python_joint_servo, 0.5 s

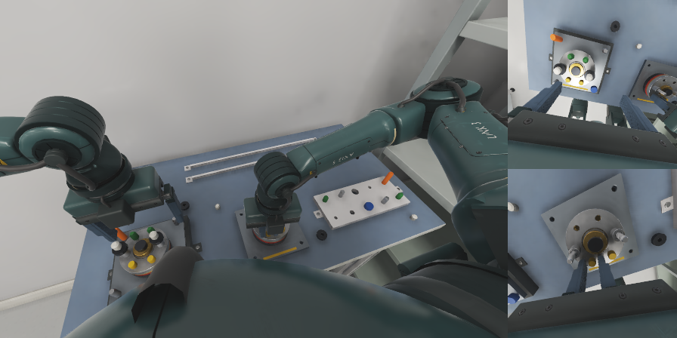R joints 83 42 -106 132 -108 78 -77, 296 -127 70, 0 0 -100, -18 -98 0, 22. L joints 92 39 -89 128 -87 91 -92, 330 109 190, 0 -1 -100, -1 -100 1, 107. Torso joints 464. Base. Camera 104 -25 531, 64 -21 -74, -32 -95 0
right.servo_j([1.457, 0.726, -1.856, 2.305, -1.882, 1.364, -1.337])
right.gripper.move(0.022)
left.servo_j([1.613, 0.686, -1.546, 2.234, -1.516, 1.586, -1.598])
left.gripper.move(0.107)
torso.move(0.464)
base.move(0.000, 0.000, 0.000)

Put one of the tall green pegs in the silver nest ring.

right.servo_j([1.588, 1.043, -1.762, 2.430, -1.702, 1.446, -1.478])
right.gripper.move(0.027)
left.servo_j([1.614, 0.685, -1.545, 2.234, -1.515, 1.587, -1.597])
